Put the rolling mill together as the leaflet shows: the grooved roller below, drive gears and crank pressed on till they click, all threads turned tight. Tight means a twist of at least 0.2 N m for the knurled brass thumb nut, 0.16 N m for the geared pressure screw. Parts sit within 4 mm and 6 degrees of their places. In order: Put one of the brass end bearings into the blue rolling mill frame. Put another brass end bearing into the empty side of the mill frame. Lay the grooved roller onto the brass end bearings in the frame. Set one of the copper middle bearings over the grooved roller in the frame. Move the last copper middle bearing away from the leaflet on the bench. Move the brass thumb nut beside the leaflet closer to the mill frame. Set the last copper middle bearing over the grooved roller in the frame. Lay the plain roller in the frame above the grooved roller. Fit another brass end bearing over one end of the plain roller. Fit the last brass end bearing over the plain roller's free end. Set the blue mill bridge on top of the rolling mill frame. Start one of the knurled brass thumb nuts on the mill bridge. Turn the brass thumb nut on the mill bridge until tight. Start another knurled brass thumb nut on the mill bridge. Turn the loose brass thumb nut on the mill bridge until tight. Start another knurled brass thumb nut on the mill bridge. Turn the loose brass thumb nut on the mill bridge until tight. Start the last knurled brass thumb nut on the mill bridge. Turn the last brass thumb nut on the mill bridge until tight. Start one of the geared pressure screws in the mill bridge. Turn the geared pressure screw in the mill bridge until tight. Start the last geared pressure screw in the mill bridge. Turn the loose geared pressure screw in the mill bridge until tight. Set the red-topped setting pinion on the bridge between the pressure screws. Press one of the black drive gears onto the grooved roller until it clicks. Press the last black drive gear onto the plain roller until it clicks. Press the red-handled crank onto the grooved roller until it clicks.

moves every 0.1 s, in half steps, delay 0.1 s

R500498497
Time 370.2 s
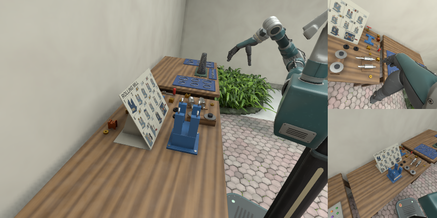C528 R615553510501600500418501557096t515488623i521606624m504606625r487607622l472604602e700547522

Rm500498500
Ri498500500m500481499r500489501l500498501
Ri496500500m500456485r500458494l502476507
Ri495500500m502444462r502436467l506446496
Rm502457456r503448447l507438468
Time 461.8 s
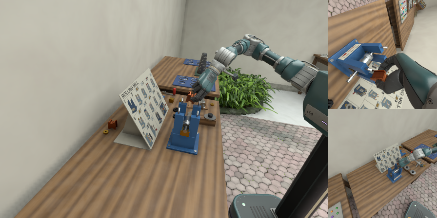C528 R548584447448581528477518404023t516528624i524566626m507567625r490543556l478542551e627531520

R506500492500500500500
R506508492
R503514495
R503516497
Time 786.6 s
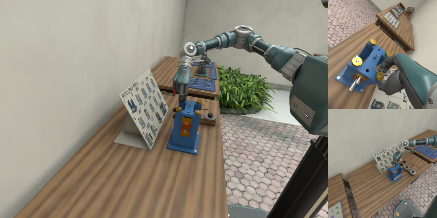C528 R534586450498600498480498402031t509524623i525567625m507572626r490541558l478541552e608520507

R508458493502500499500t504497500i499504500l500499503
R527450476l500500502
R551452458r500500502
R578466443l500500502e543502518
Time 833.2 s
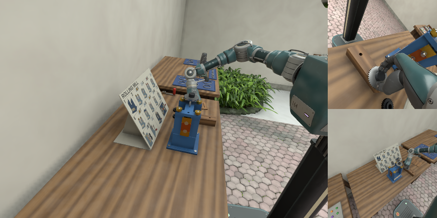C528 R559626486500600500523500403028t515525624i524568625m506569625r490540566l479539559e619539513

Rt500502499i499498499m500500499
Rt501513496i499494498m500496498r500500498l500501498
Rt502522493i498489497m500491497r500500497l500500497
R502494496t502524492i498488496m500489496
R502488496i498487496m500489496r500500497l501500498
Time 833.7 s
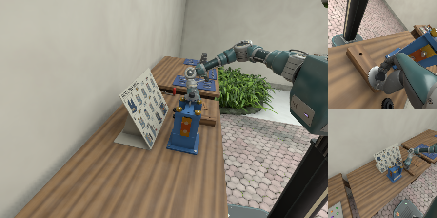C528 R559626486500600500523500403023t515528624i524565625m506567625r490540564l479539558e619539513

R500476497t502524492m500489496r500500497l501501498
R502466499l501501498
R502458499r500500497l500500498
R503450497l500500498
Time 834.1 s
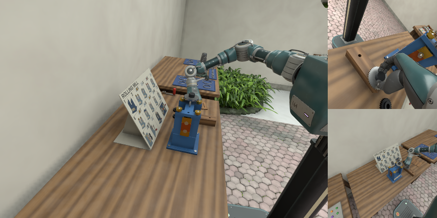C528 R558622486500600500523500403022t515528624i524565625m506566625r491540561l479540555e621538513

R500448497r500500497l500500498
R500452497
R500468497t503523492r499501498l500501498
R503484497
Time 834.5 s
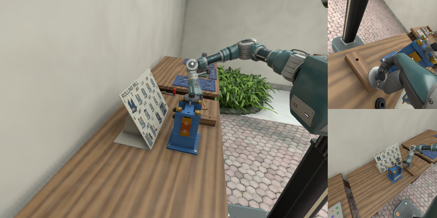C528 R558613485500600500523500403022t515528624i524565625m506566625r491540558l479540553e624536514

hold
Rr500501499l500501499
hold
R500486497500486500500
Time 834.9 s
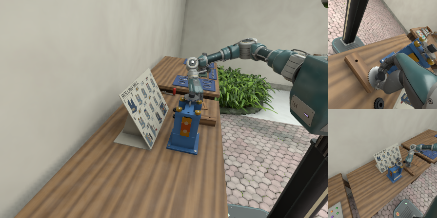C528 R559611485500600500523500403022t515528624i524565625m506566625r490541557l478541551e624535514

R499468496500462500500r500502499e468486491
R498448491500436500500e449476484
R498438489502422499500
R499436487500414497500
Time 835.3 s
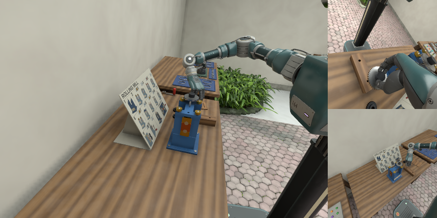C528 R558605485500600500552500414022t515528624i524565625m506566625r490543556l478542551e619533513

R498434486499412498500
R497436481499412498500
R496436477502412499500
R495436476502412499500e459466475
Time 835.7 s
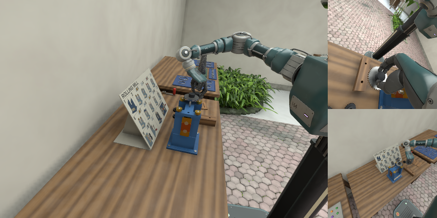C528 R557592482500600500592500460022t515528624i524565625m506566625r490543556l478542551e609528508

R495438473502412499500e466454474
R493440471500412497500e469446471
R494442468500414497500e474446470
R491444465499414498500e482442470
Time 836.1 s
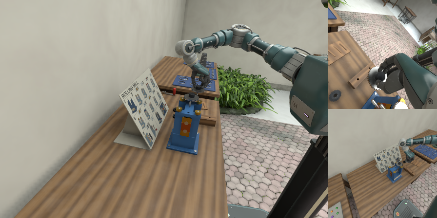C528 R556581477500600501598500522022t515528624i524565625m506566625r490543556l478542551e602519503

R490444464500414500500e489444472
R490446461500412500500e498434470
R490450458502414499500e503440473
R490452455502414499500e507448478
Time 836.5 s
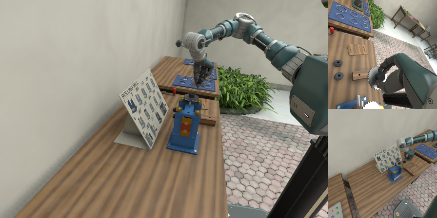C528 R554570470499600501567500574022t515528624i524565625m506566625r490543556l478542551e600507497

R489456454499414498500e514450480
R486458451499412498500e518458487
R486462448499412498500e519474494
R484468445500412500500e518488503
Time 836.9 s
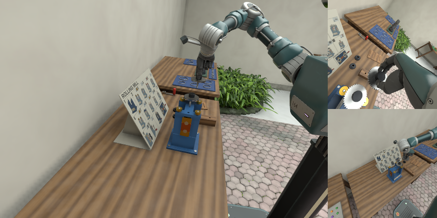C528 R551562460499600501511499599022t515528624i524565625m506566625r490543556l478542551e602496493

R484474445500414500500e518494508
R484480442500414500500e518500511
R484486439499412498500e516512518
R483494438499412498500e513526524
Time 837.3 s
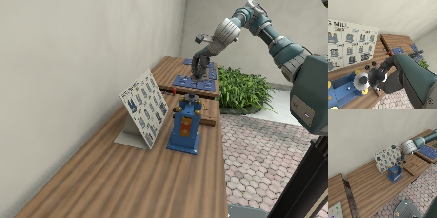C528 R547557449499600500452499588022t515528624i524565625m506566625r490543556l478542551e606494493

R483502438499412498500t503523492m499488495
R483510441500412500500
R483516441500412500500
R484524442499412498500
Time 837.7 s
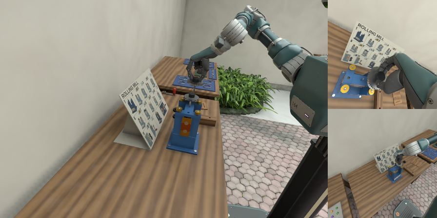C528 R544558437499600500410499543022t516528624i524565625m505566625r490543556l478542551e607499497

R485530447499412498500e507540523
R486536451499414498500e504540520
R486542454499412498500e499540517
R489546460497416497500e493542514
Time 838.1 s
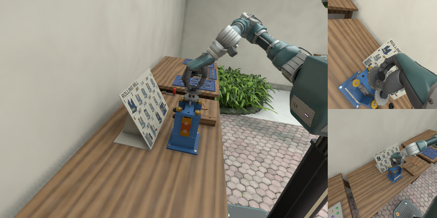C528 R540564427500600501402500482022t516528624i524565625m505566625r490543556l478542551e608506501

R492546470497422497500e491542511
R496536480497442500500e491536508
R499518490497470500500e497520505
R502504496e500508503
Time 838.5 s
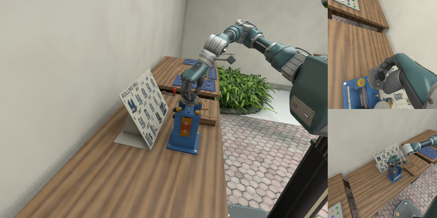C528 R538572421500600500421499439022t516528624i524565625m505566625r490543556l478542551e605513503

Re501504502
Rt501523492
R502498499498502501500
R503500500
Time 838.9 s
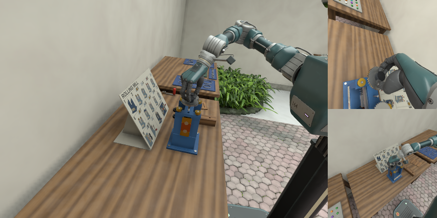C528 R539573421500600499422499438022t516528624i524565625m505566625r490543556l478542551e605514503

R506504500496500501500
R504508499497500500500
R503508497
R502508496
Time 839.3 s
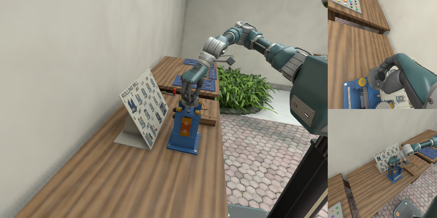C528 R539574422499600497421498438022t516528624i524565625m505566625r490543556l478542551e606516504

R503506497
R503506497
R503506497
R503506497
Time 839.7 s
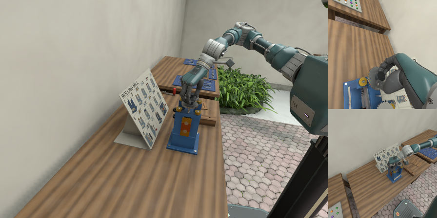C528 R539576422500600497421498438022t516528624i524565625m505566625r490543556l478542551e606516504

R503504497
hold
hold
hold
R500502497t502533486i497482494m500484493
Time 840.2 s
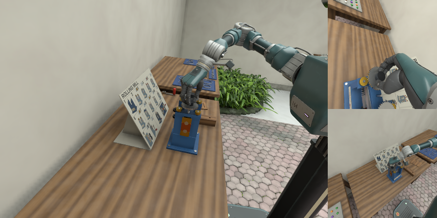C528 R539577422500600497421498438022t516528624i524565625m505566625r490543556l478542551e605517504

R500506497t503537483i497480492m500482491
R502508496t503539482i497479492m500480491
R503508497i497479492
hold
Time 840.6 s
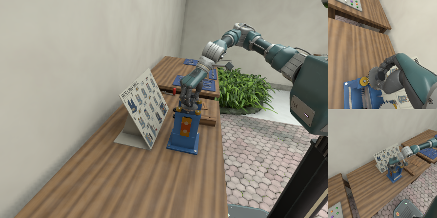C528 R539579422500600497421498438021t514529624i525564625m506566625r490543556l478542551e605517504

Ri496481493
R502500496501510502500t505537483
R502498496503522500500t505536484i495482494m499481492
R502498496503538500500t505535485i496483494m499482492e492484491
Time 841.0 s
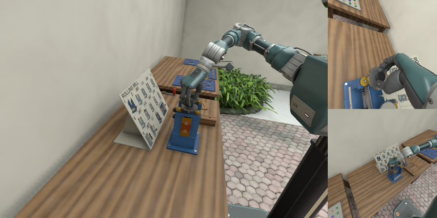C528 R539579422499600498419498442020t513529624i525563625m506566625r490543556l478542551e605517504

R500498497500554500500t506534486i496484494
R502498499500576500500t506533486i497484494m500483492e469504482
R500498497500596500500t506531488i497485495m500484493
R502498496500608500500t506530489
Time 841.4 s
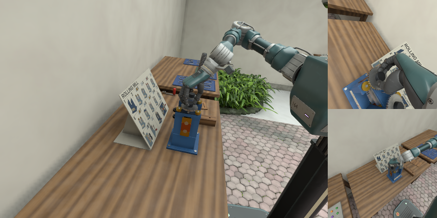C528 R539579421500600498402499481021t513528624i525563625m506566625r490543556l478542551e601516501

R503496495500612500500t506530489i496486495e420470424
R502496493500614500500t506529489i496486495e421462410
R502496493500614500500t506528489m499484493e427464402
R503496495500612500500i497486495m499485493
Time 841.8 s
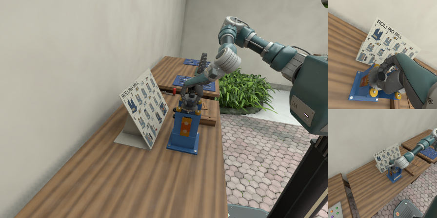C528 R538579421499600498417501556021t514528624i524563625m507566625r490543556l478542551e586511487

R503494495500612500500m499484493e454464408
R503494495500612497500t506530489i497484495m499483493e468446403
R503494495499614498500t506531488i497483494e476460418
R503494495499614498500m499482492e479482436
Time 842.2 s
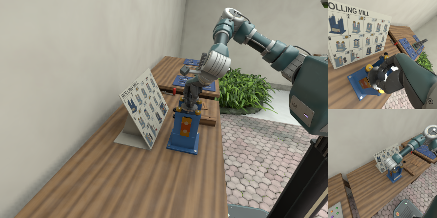C528 R538580422499600499480501598021t515529624i525565626m506567625r490543556l478542551e576503468

R502494496497614500500t505529488m499482492e482494452
R502494496497614500500t504528489m499483493
R502494496497614500500t503527490i496483494m500484493e488516489
R502494496496612498500t503526490m500485493
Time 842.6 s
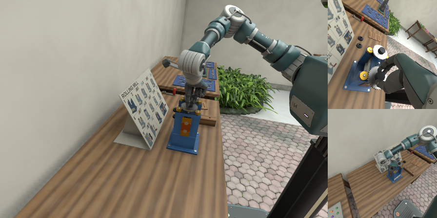C528 R538580422499600499557501582021t517529624i525565626m505566625r490543556l478542551e572502459

R502494496497612500500t502526490i496484494
R502496496497612500500m500486494
R502496496497614500500
R502496496497614500500
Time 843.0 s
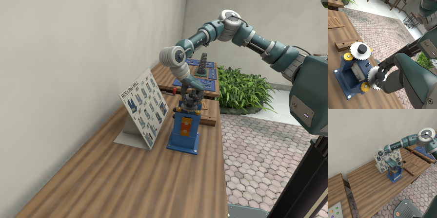C528 R538580422500600499598500518021t517529624i524565626m505565625r490543556l478542551e572506462

R503496497498612501500t501528489i497483494m500486493
R505496496498612501500
R505498496498612501500t500529488m500485493e552510584
R505498496498612501500t500530488i497482494
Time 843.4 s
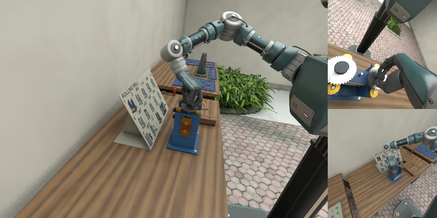C528 R538579422499600499582500442021t518528624i524565626m506565625r490543556l478542551e578507475

R503498497500612500500t500532487e568512584
R503498497500614500500e573510577
R503500497499608498500e570514569
R503498497497574500500t502532487
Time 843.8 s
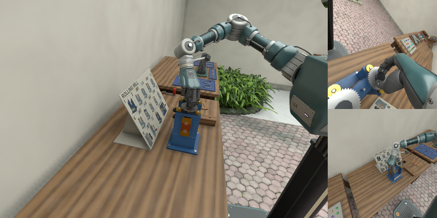C528 R538579422499600499516499401021t515528624i524564626m506565625r490543556l478542551e591508491

R502498496
hold
Rt504531488i498484494
R502500496t503525491i498487496m500487495
Rt501510498i499495499m500495499
R503500497501494502500t499500500i499501500m500501500
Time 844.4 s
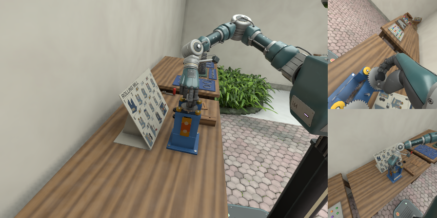C528 R539579422499600498493498400021t514528624i525563625m506565625r490543556l478542551e597509496

R503500497501482502500t500499500i499502500
R502500499500466500500t500499500i499502500m500502500
R499500498502436499500t500499500i500502500m500502500
R499500498502404499500t500496500i500506500m500505500r500499501l500500501
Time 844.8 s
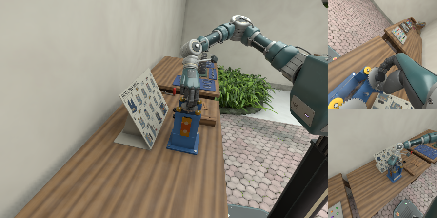C528 R539579422499600498505498400026t514525625i524565626m506567625r490543556l478542551e596510495

R497498497500388500500t500495500i500507500m500507500r500498504l500499503
R499496496500384500500t500497500m500504500l501497504
R500496497501384502500t501499500i500502500m500501500r500498507l500499504
R502498496501384502500r500499505l500499502e442504421
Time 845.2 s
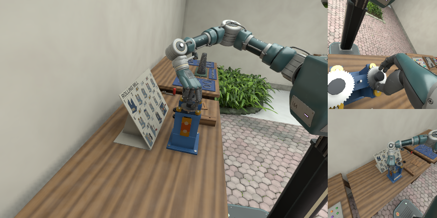C528 R538579422499600498570499428037t514521625i524572626m506573625r490541559l478540553e582515484

R500498497503384500500r500500504l500500502
R500498497503384500500r500500502e461490428
R502496496503384500500r500500502l501500502e475470432
R502496496503384503500r500500502e487450437
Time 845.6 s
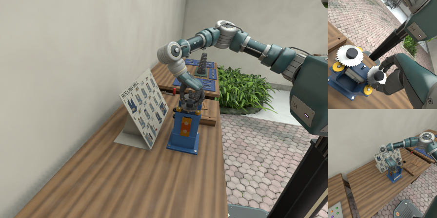C528 R538579422499600497599501512036t515521625i524572626m506573625r490540564l478539556e571513467

R503496497503386503500l500500502e498450452
R503498497503386500500l500500502
R503500497503386500500
R503500497503384500500
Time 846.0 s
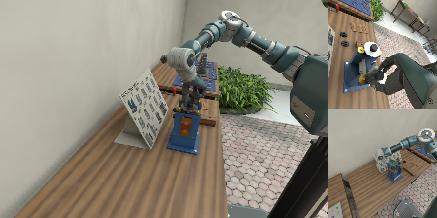C528 R538579421499600498568502574036t515521625i524572626m506573625r490540566l478539558e571506461

R503498497501386502500
R505498496500386500500
R505500496500386500500
R503500497501386502500
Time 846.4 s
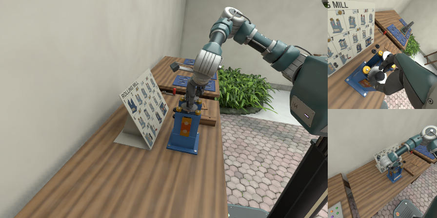C528 R538579421499600498493502600036t515521625i524572626m506573625r490540566l479539559e575503465

R503502500501386502500
R503502500501386502500e558504585
R503502500503386500500
R503502500503386500500
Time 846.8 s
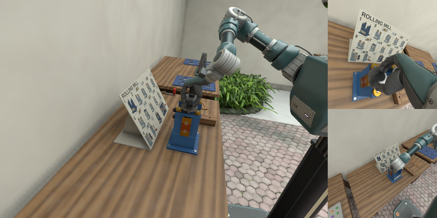C528 R539579421499600498423501563036t515521625i524572626m506573625r490540566l479539559e584502480

R503502500500388500500
R503502500499392498500e577536579
R500502500500404500500
R500502500500416500500
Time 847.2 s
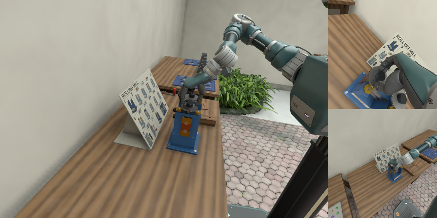C528 R539580422500600499401500489036t515521625i524572626m506573625r490540566l479539559e598508497

R500504500499424498500
R500502500497444500500
R499500498498472501500
hold
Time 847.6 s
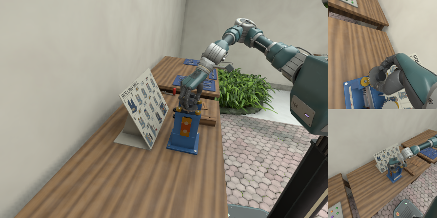C528 R539580422500600498419499441036t515521625i524572626m506573625r490540566l479539559e605512502

hold
Rt500501500i500498500
Rt500507500i500494500m500494500
R502498499t500511500i500494500m500489500
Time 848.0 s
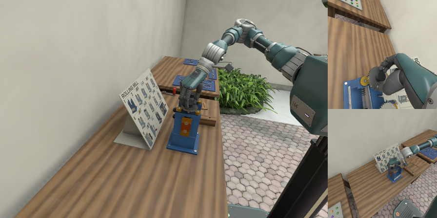C528 R539580422499600498421498438036t515521625i524572626m506573625r490540566l479539559e605513503

R502498499500504500500t500505500i500493500e502494499
R502498499500510500500t500500499i500494500m500498500
R503498497500526500500t501516495i499492497m500494496r500500499l500500499
R503500497500544500500t503532488i498486495m499487493r500500497l500500497
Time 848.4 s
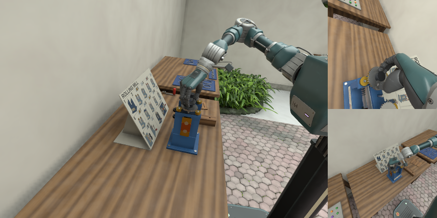C528 R539580422499600498420498441025t515526625i524566626m506566626r490540566l479539559e605512502

R503498497500566500500t505541481i497481492m499481490l501500497e476518491
R502496496501586502500t505533486i497484494m499484493r500500497e456524480
R500496494500600500500t505529489i497485495m499485494r500500497l501501498
R500494494498604501500t505531487i496484494m499484493l500501498
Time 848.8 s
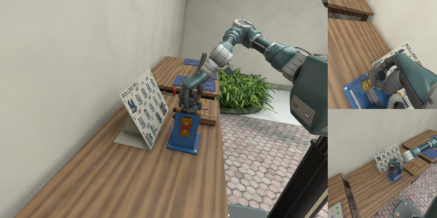C528 R539580422500600498402500479021t514530624i525565625m506566625r490540563l479539556e600514500

R500494494498606501500t506535484i497482493m500482492r500500497l500500498
R500494494500606500500t506537482i497480492m500481491r500500497l500500498e428464412
R500494494502608499500t506537483i497481493l500501498
R500494494502608499500t507536483r500501497l500501498e442476412
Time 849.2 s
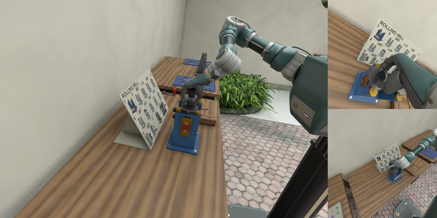C528 R539580422499600497413501550021t514529624i525564625m506567625r491540560l479540554e586510486

R500494494500606500500t507535484l500501498e456474416
R502492496500606500500e467468420
R502492496500606500500t507533485i496482493m500482492r499501499l500501499e477462422
R499492496499608498500t506533486e482474436
